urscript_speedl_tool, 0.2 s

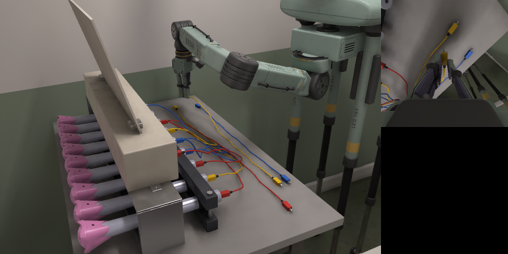R -38 505 1315, 0 100 0, 52 0 85, 12. Base. Camera 600, -2 45 89, 100 4 0

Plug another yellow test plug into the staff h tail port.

speedl(in_tool([0.016, -0.086, -0.019, 0.03, 0.00, -0.67]), a=5)
rq_move(255)
set_base([0.000, 0.000, 0.00])
